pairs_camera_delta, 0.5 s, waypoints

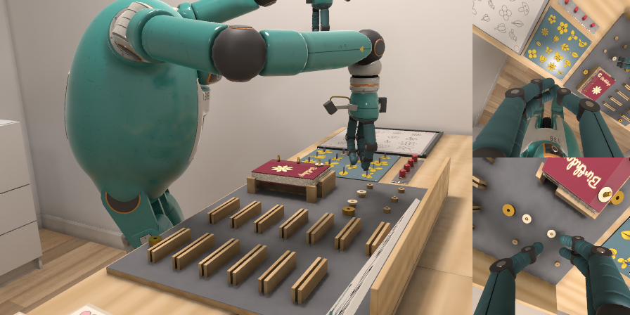R 270 5 994, 4 97 26, -8 -25 96, 24, tips 0 -21 146, 12 20 147, -12 20 147. L 231 -308 1244, 5 96 26, 1 26 -96, 0, tips 0 5 145, 12 -3 146, -12 -3 146. Base. Camera 375, -5 -96 -26

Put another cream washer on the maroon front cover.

R: position x=+4 y=+62 z=+16 rotation rx=-0.1 ry=+0.4 rz=-0.1 thumb thumb_x=+0 thumb_y=+0 thumb_z=+0 index index_x=+0 index_y=+1 index_z=+0 middle middle_x=+0 middle_y=+0 middle_z=+0 | L: position x=+0 y=+0 z=+0 thumb thumb_x=+0 thumb_y=-1 thumb_z=-1 index index_x=+0 index_y=+1 index_z=+0 middle middle_x=+0 middle_y=+1 middle_z=+0
